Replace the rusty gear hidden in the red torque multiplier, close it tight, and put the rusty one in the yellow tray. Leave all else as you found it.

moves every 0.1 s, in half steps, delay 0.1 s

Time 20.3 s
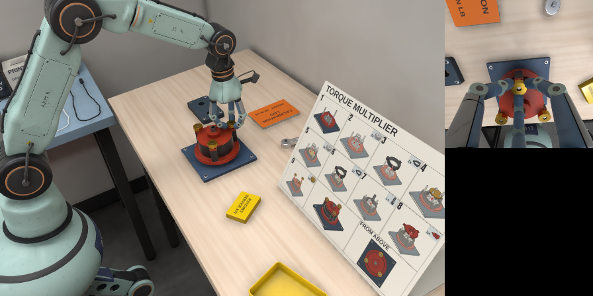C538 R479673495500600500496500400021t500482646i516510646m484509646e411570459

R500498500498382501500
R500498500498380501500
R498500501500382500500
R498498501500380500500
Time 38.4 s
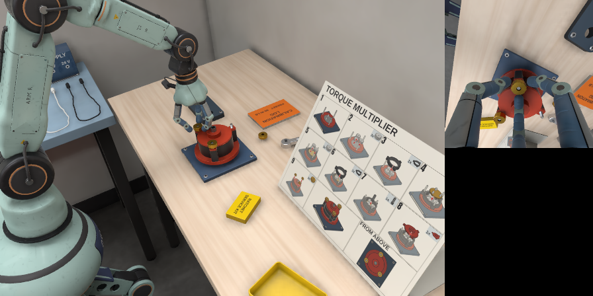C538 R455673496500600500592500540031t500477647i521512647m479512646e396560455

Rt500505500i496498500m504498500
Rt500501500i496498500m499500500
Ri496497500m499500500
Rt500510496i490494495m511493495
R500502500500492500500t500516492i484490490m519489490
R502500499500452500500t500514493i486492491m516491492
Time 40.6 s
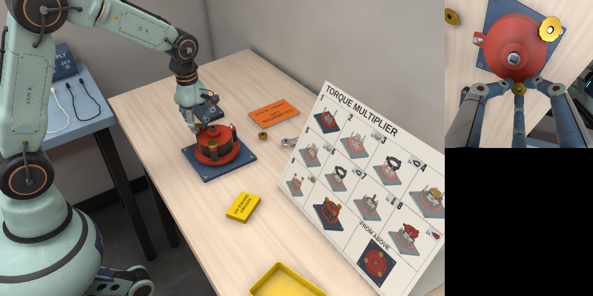C538 R455673496500600500407500463022t500482647i517509646m483510646e396560455

R497496499500594500500t500496499i503502499m496502499
R498496501500616500500m497502500
R498498501502620499500i502501500
R500500500502618499500t500498500
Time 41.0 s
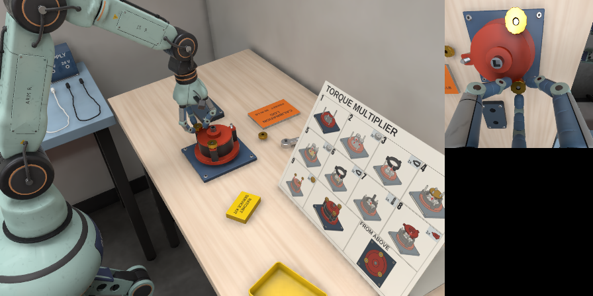C538 R455672496500600500402500520030t500477646i520511646m480512646e396560455

R500500500501618502500
R500500500501620502500i501501500
R500500500502620499500m499500500
R500500500502616499500
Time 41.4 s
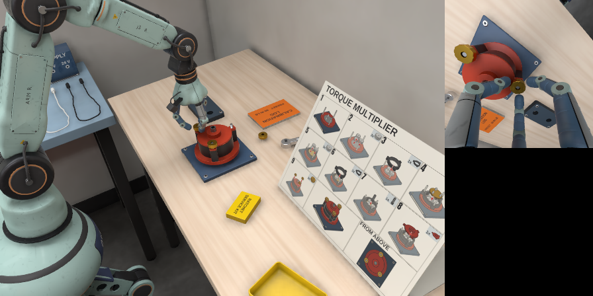C538 R455672496500600500455500589032t500475646i521512646m479513646e396560455

R500500500501620502500
R502500499501618502500
R502500499502616499500t500499500
R500500500502618499500
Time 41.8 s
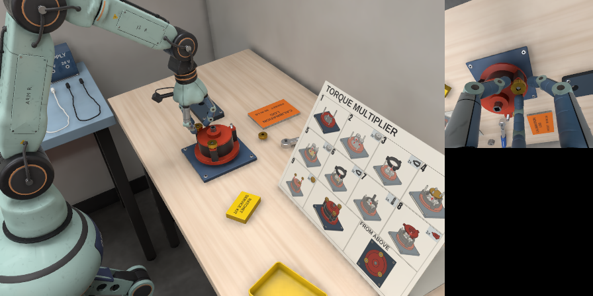C538 R455672496500600500541500591034t500475646i521512646m479513646e396560455

R498500501501618502500i501500501
R500500500501616502500
R500500500502618499500
R500500500502620499500
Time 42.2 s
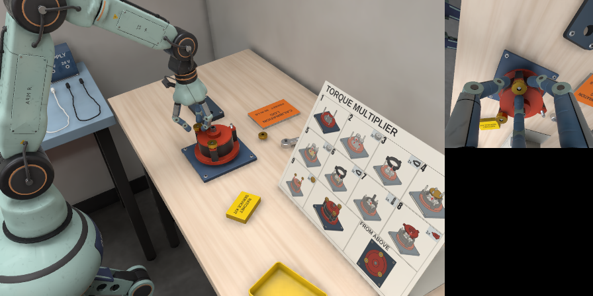C538 R455672496500600500597500526035t500474646i522512647m479513646e396560455

R500500500502618499500
R500500500501620502500
R500500500501620502500
R500500500502618499500
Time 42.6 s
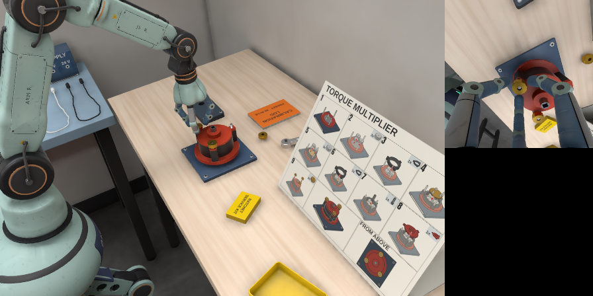C538 R455672496500600500580500440035t500474646i522512647m478513646e396560455

R500500500502618499500
R500500500500620500500
R502502499500620500500
R500504500502618499500
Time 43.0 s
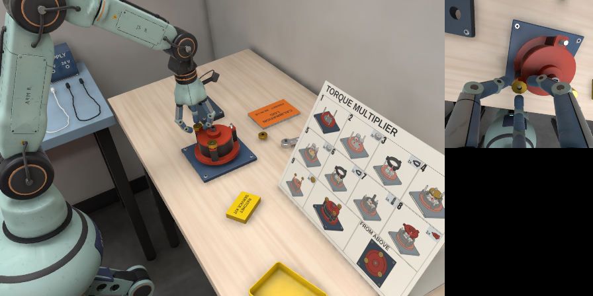C538 R455672496500600500503500400035t500474646i522512647m478513646e396560455

R500504500502610499500t500504501i495498500m503498501
R500500500500568500500
R500500500500524500500t500505500i495497500m504498500
Rt500506500i495497500m505497500
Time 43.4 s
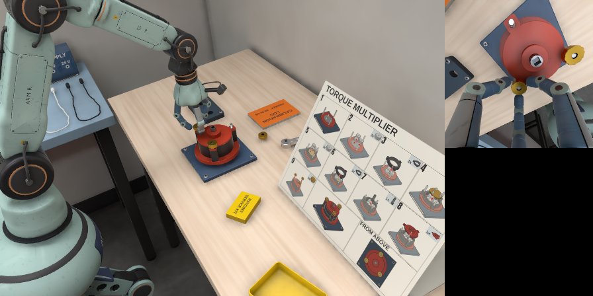C538 R455673496501600500435500424030t500477647i519511647m480512647e396560455

Rt500506500i499499500m505497500
Rt500501500m502498500
Rt500509495i487493493m511493494
R500502500500492500500t500516491i478487487m519489488
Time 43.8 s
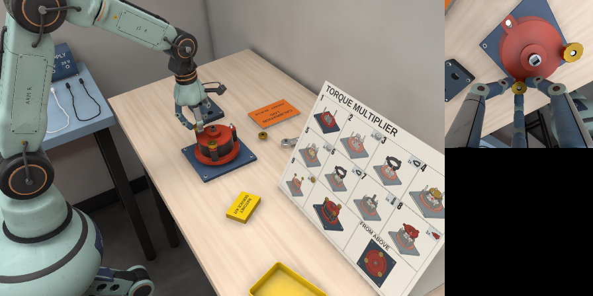C538 R455673496501600500434501425024t500480648i518510648m483510648e396560455

R500500500500452500500t500518491i477487486m521488487
R500500500498406501500
R500500500498384501500t500518491i477486486m521488486
R500500500500380500500t500520490i475484484m524487484
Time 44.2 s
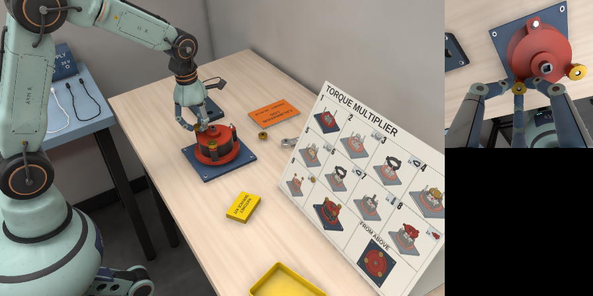C538 R455673496500600500476500403021t500481646i516510646m484509646e396560455

R500500500500382500500t500522488i473483481m527485482
R500498500500382500500t500523487i472482480m528485480
R500500500497382499500
R500500500499382498500
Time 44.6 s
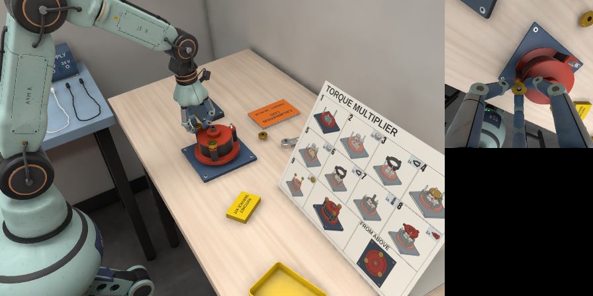C538 R455673496500600500560500420021t500482646i516509646m484509646e396560455

R500498500500382500500
R500498500498382501500
R501500502497382499500
R500500500498380501500
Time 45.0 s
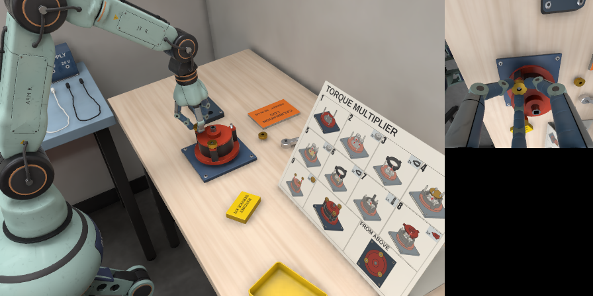C538 R455673496500600500600500498021t500482646i516509646m485509646e396560455

R500498500498382501500
R500498500500382500500
R500498500500380500500
R498498501499380498500
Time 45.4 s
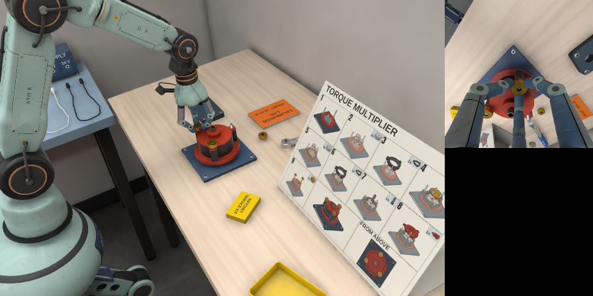C538 R455673496500600501565500576021t500482646i516509646m485509646e396560455

R498500501497380499500
R498498501497382499500
R500498500498380501500
R500500500500380500500
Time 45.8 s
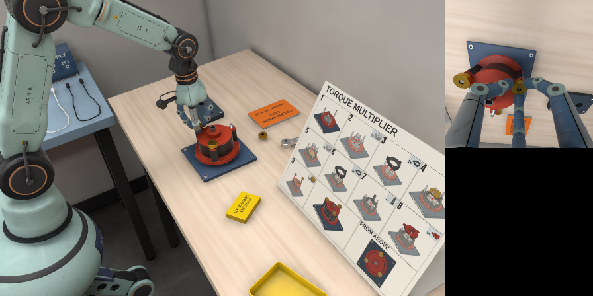C538 R455673496500600500481500598021t500482646i516509646m484509646e396560455

R498498501500380500500
R498498501499382498500
R500500500499380498500
R500498500499382498500
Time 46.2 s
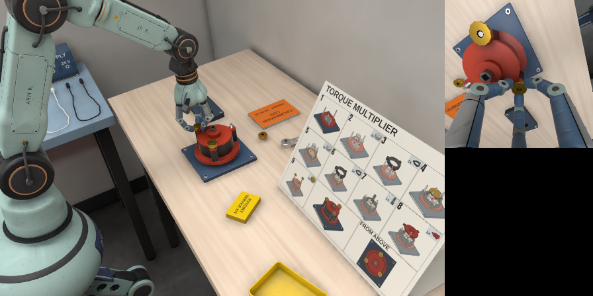C538 R455673496500600500411500545021t500482646i516509646m485509646e396560455

R500498500497384499500
R500498500498390501500t500517491i478486486m522488486
R500500500500428500500t500506497i492495496m508496496
R499500498502482499500t500499500i501500500m499500500
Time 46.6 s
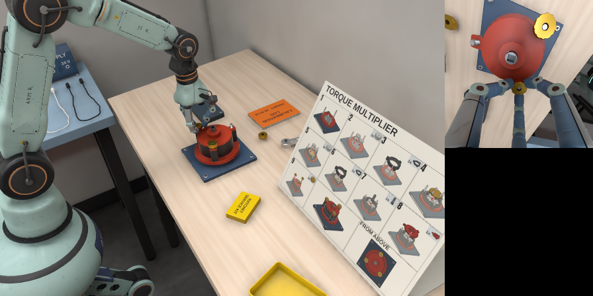C538 R455673496500600500406500466021t500482646i516509646m484510646e396560455

R500498500500546500500t500497500i502501500m497501500
R498496501500596500500t500496500i504502500m496502500
R498496501502614499500t500495500i504504500m495503500
R500498500502616499500t500495500i504503500m496502500
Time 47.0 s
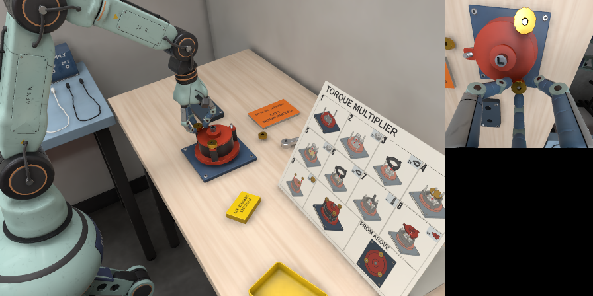C538 R455672496500600500400500509029t500477646i520511647m481511646e396560455

R500500500501618502500t500498500i502501500m498501500
R500500500501620502500
R500500500500620500500
R500500500502620499500
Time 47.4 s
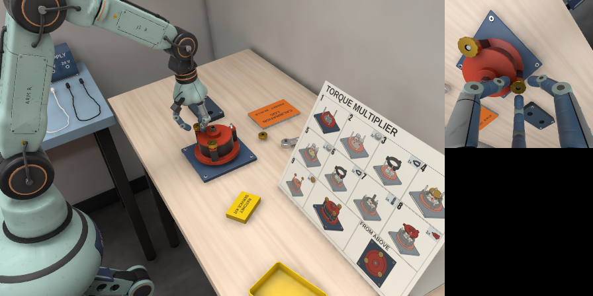C538 R455672496500600500445500583035t500474646i523513647m478513647e396560455

R500500500502618499500
R500500500501618502500
R500500500501618502500
R500500500502618499500
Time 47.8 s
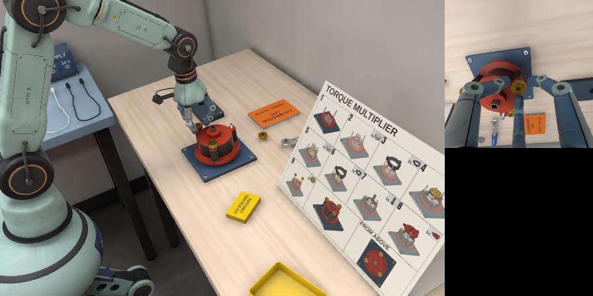C538 R455672496500600500530500595035t500474646i523513647m478513647e396560455

R500500500502618499500
R500500500503618501500
R500500500501620502500
R500500500501620502500
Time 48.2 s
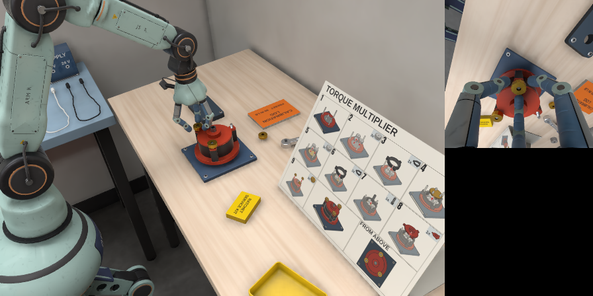C538 R455672496500600500593500536035t500474646i523513647m478513647e396560455

R500500500502618499500
R500500500502618499500
R500500500500618500500
R500500500500620500500
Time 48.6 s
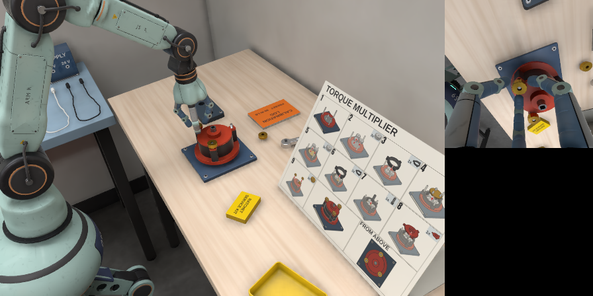C538 R455672496500600500587500450035t500474646i523513647m478513647e396560455

R500500500502620499500
R500500500502618499500
R500500500503618501500
R502502499503616501500
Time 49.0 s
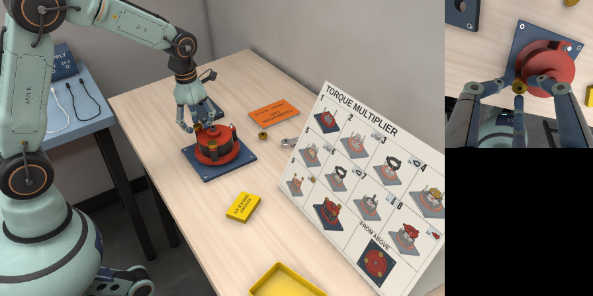C538 R455672496500600500514500401035t500474646i523513647m478513647e396560455

R502502499500620500500
R500504500500612500500t500504500i495498500m504497500
R500502500500568500500
R500500500500524500500t500504500i495497500m504497500
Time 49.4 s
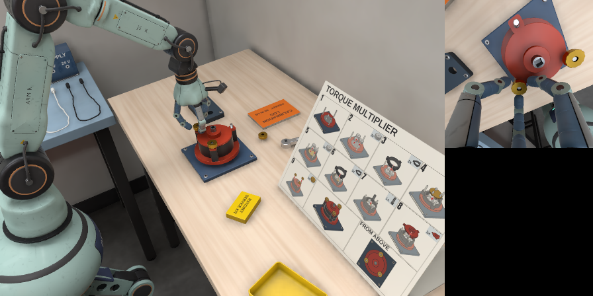C538 R455673496500600500437500422031t500476646i521512647m480512647e396560455

R500500500t500504500i495497500m504498500
Rt500504500i495497500m505498500
Rt500502500i500500499m501500500
Rt500508496i488493493m511494494
R500502500500492500500t500516492i477487486m522488487
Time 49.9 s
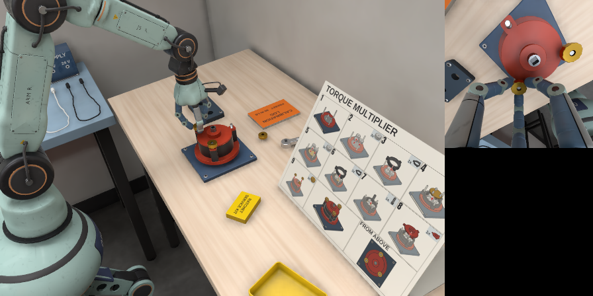C538 R455673496500600500434500425024t500480647i517510648m483510647e396560455

R500500500500450500500t500519490i474485483m525486483
R500498500500406500500t500515493i479487488m520488488
R500500500498386501500t500516492i479487487m522488487
R500498500497382499500t500518490i476485484m525487484
